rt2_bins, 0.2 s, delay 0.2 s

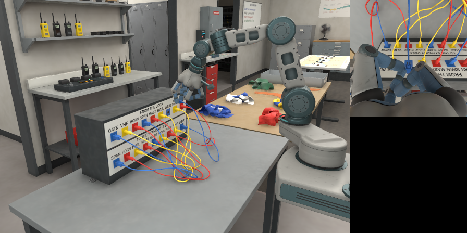R 639 -38 249, 43 -1 -90, 64 71 30, 26, tips 0 -25 127, -23 0 98, 0 20 157, -20 0 157. Base. Camera -8 963 571, 54 -78 -31, -83 -56 -2

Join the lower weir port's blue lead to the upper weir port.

0 134 128 114 128 129 126 237 128 128 128 128 128 128 128 128 128 128 128 128 128 128 128
